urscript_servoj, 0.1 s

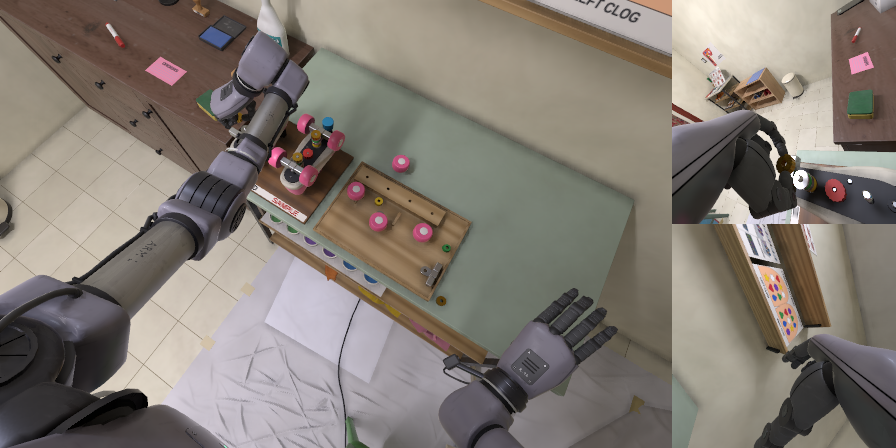R joints -26 0 136 123 21 -151, 444 -255 299, 75 -49 -44, 58 16 80, 96, tips 15 -12 123, 26 105 124, 5 106 125, -16 106 122, -40 102 103. L joints 42 16 48 -22 -106 110, 526 527 194, 0 -1 -100, 59 -81 1, 10, tips 15 -28 108, 22 -62 110, 5 -45 62, -12 -43 56, -28 -40 50. Torso joints 602. Base. Head 33 69. Camera 207 30 869, 30 20 -93, 54 -84 0
servoj([-0.4612, 0.0063, 2.3732, 2.1531, 0.3646, -2.6352]) # right
rq_move(0) # right
set_thumb([0.015, -0.012, 0.123]) # right
set_index([0.026, 0.105, 0.124]) # right
set_middle([0.005, 0.106, 0.125]) # right
set_ring([-0.016, 0.106, 0.122]) # right
set_little([-0.040, 0.102, 0.103]) # right
servoj([0.7300, 0.2874, 0.8411, -0.3771, -1.8482, 1.9223]) # left
rq_move(229) # left
set_thumb([0.015, -0.028, 0.108]) # left
set_index([0.022, -0.062, 0.110]) # left
set_middle([0.005, -0.045, 0.062]) # left
set_ring([-0.012, -0.043, 0.056]) # left
set_little([-0.028, -0.040, 0.050]) # left
set_torso([0.602])
set_base([0.000, 0.000, 0.0000])
set_head([0.5745, 1.2011])

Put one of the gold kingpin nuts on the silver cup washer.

servoj([0.7285, 0.2855, 0.8381, -0.3775, -1.8448, 1.9255]) # left
rq_move(255) # left
set_thumb([0.016, -0.035, 0.106]) # left
set_index([0.021, -0.055, 0.106]) # left
set_ring([-0.012, -0.042, 0.056]) # left
set_little([-0.027, -0.040, 0.051]) # left
set_base([0.000, 0.000, 0.0001])
set_head([0.5719, 1.2002])
